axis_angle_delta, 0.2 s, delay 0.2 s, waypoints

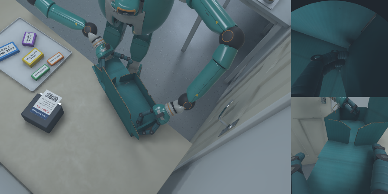R 367 74 866, 45 83 -34, 88 -46 5, 126, tips 0 -88 136, 12 82 144, -12 86 138. L 591 261 889, 54 -63 -55, 59 75 -29, 8, tips 0 34 149, 12 12 130, -12 7 135. Base. Camera 992 248 1963, -45 0 -89, -34 93 17

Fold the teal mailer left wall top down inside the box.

right position: 0.1 0.0 -0.3; rotation: 0.24 0.93 -0.29 1.3; thumb: 0.0 0.0 0.1; index: 0.0 0.0 0.0; middle: 0.0 0.0 0.1
left position: 0.2 0.1 -0.8; rotation: -0.87 -0.38 -0.31 2.5; gripper: 0.0; thumb: 0.0 0.9 -0.3; index: 0.0 1.0 -0.9; middle: 0.0 0.5 -0.4
base: 0.0 0.0 0.0
